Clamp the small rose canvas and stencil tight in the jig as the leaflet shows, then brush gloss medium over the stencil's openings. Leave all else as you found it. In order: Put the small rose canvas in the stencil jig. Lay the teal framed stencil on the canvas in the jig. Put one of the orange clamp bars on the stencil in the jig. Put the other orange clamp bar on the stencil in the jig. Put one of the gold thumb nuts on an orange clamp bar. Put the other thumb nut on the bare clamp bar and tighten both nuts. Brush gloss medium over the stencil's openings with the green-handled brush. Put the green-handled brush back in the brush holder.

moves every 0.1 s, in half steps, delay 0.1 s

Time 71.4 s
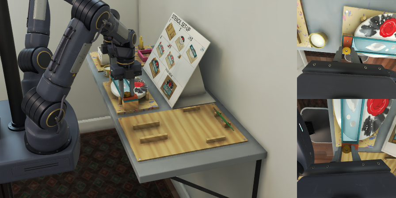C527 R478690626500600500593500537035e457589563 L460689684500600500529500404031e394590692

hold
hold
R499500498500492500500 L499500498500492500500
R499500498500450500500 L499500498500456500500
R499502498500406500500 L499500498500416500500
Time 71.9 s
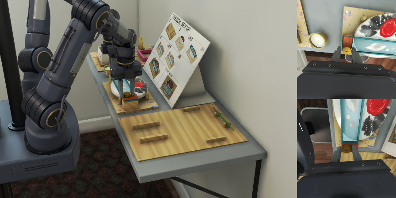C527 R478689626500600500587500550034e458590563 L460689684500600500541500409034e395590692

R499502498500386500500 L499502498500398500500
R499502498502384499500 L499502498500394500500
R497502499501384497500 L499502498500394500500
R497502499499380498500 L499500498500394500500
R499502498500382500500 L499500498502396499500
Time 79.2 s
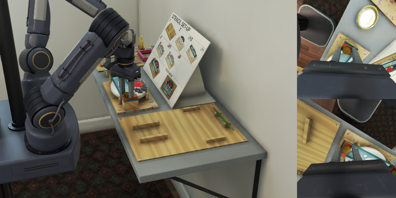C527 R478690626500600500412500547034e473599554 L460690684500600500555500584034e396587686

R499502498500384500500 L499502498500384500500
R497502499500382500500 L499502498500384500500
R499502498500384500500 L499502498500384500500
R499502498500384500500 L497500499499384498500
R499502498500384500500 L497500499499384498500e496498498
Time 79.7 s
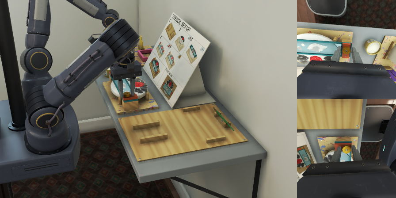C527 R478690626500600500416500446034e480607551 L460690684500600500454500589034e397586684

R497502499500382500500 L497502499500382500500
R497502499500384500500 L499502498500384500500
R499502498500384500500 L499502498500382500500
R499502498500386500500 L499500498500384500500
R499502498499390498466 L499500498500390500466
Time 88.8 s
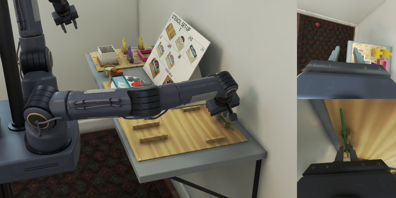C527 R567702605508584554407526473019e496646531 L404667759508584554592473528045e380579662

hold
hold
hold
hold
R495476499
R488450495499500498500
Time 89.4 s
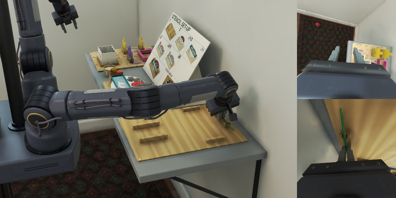C527 R567701605508584554407526473005e496645531 L404667759508584554592473528045e380579662

R463436487495494496500
R432438477492488491500
R409448469490484487500e444418435
R395462466488480484500
R390468468486478483500
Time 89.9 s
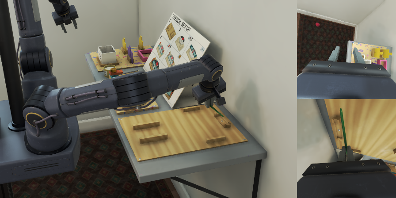C527 R549686599511587549414533461005e485627517 L404667759508584554592473528045e380579662

R387468475485476481500
R386468494484474479500
R392470516483474478500
R398470542481474479500
R408472562482474480500
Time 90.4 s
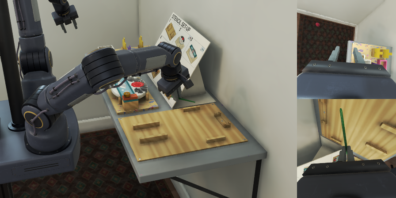C527 R520677600519590538433540438005e468608513 L404667759508584554592473528045e380579662

R419476581484474479500
R430478591484474477500
R441480598484474477500
R446482602484474479500
R452484606484476479500
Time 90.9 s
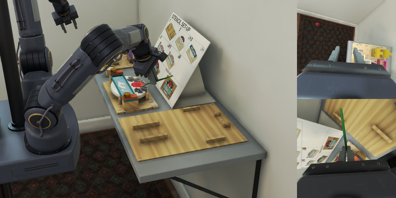C527 R502671624529591530458540418005e470601532 L404667759508584554592473528045e380579662

R455486606485476478500
R453486607485476478500
R454486605486478480500
R451486608486478480500
R450488607486478480500
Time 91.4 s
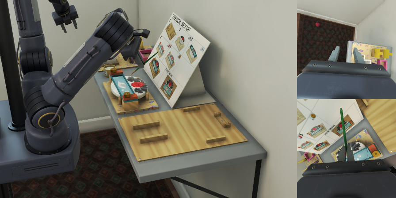C527 R490667653540588524484533407005e474602562 L404667759508584554592473528045e380579662

R451490604486478480500
R449490605486478480500
R448490603487478482500
R448492603489480481500
R447492604490482483500
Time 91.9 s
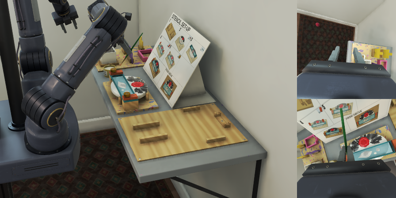C527 R477664682550584522507521403005e466607593 L404667759508584554592473528045e380579662

R445494605491482484500
R447496604492484486500
R452504597492486486500
R458524579494488490500
R472544553495490491500
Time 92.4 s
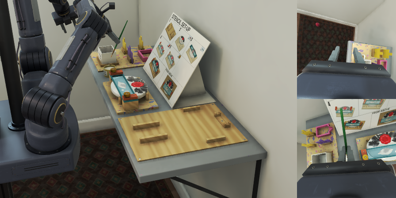C527 R464665708557579522522510403005e446620618 L404667759508584554592473528045e380579662

R487550526
R495546507
R499528498
hold
hold
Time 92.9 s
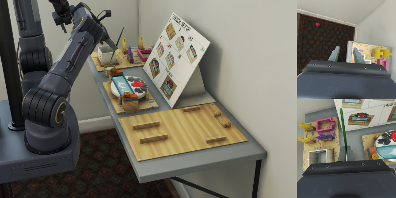C527 R462674712558578522525509404005e445624622 L404667759508584554592473528045e380579662

hold
hold
hold
R500500496
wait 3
R498514497
R500526496501500497500
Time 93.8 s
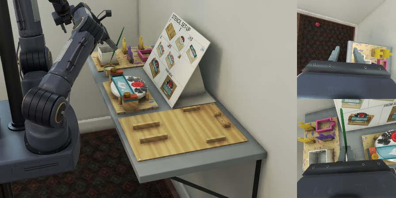C527 R462674712558578522525509404005e445624622 L404667759508584554592473528045e380579662

R500534496
R500536496
R498532497
R499526498
R499516498
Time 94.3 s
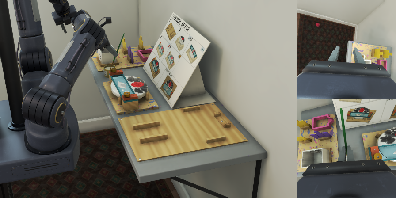C527 R462683711559578522525509404005e446627623 L404667759508584554592473528045e380579662

hold
hold
hold
hold
R498476497
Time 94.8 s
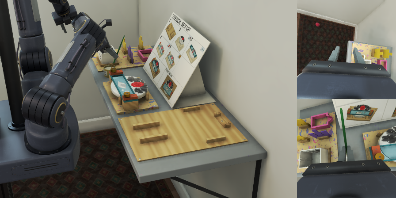C527 R463684711559578522525509404005e447627623 L404667759508584554592473528045e380579662

R498452497
R497428495504500500500
R499420489506502499500
R503424466511502496500
R508444442517504493500
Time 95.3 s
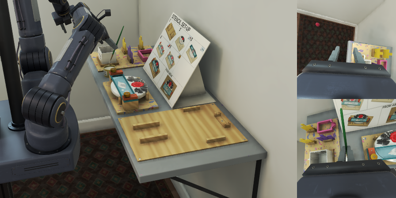C527 R462668710559577525524512404005e447618617 L404667759508584554592473528045e380579662

R514470420520504491500
R515492413520504491500
R515502409520504491500
R513504410521504493500
R515506409523506492500
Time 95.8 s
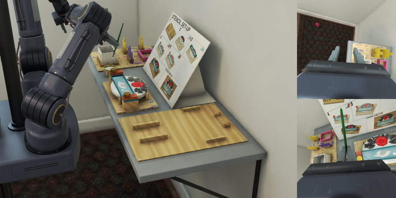C527 R466663689566565536523528407005e457602596 L404667759508584554592473528045e380579662

R515506409523506492500e516464427
R514506411520504491500e511470431
R514512411518504492500e505474437
R511528422517504493500
R509544439515504494500
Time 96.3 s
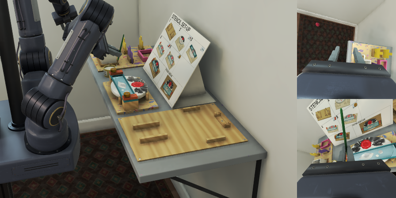C527 R470665665572552546523545413005e459595579 L404667759508584554592473528045e380579662

R505550465510504497500
R500544484506502499500
R499526494
hold
hold
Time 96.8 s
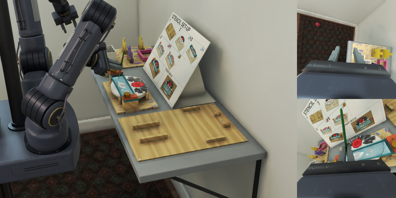C527 R472674659574547548522550416005e461597581 L404667759508584554592473528045e380579662

hold
hold
hold
hold
hold
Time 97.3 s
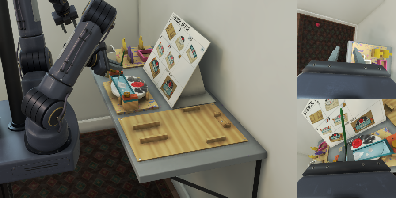C527 R472674659574547547522550416005e461597581 L404667759508584554592473528045e380579662

hold
hold
hold
hold
hold
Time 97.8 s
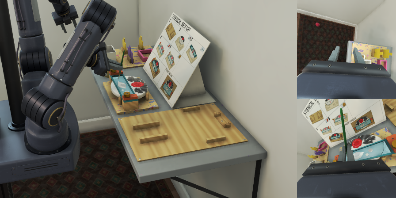C527 R472674659574547548522550416005e461597581 L404667759508584554592473528045e380579662

hold
hold
hold
hold
hold
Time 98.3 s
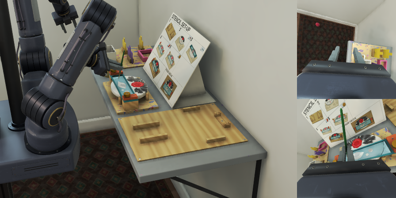C527 R472674659574547548522550416005e461597581 L404667759508584554592473528045e380579662

hold
hold
hold
hold
hold
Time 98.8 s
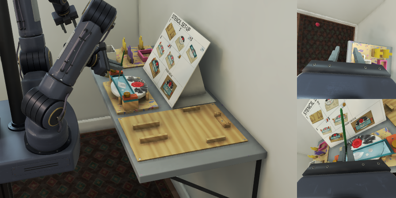C527 R472674659574547548522550416005e461597581 L404667759508584554592473528045e380579662

hold
hold
hold
hold
R499502498
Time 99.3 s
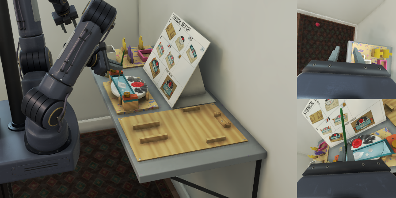C527 R472674659574547548522550416005e461597581 L404667759508584554592473528045e380579662

R499508498
R497514499499498498500
R499518498
R498516497
R500510491
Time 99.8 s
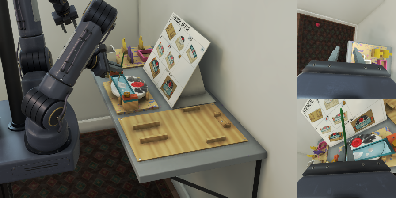C527 R472677659574547548523549416005e462598583 L404667759508584554592473528045e380579662

R499504487
R501504481
R500504479
R499504478
R500504475
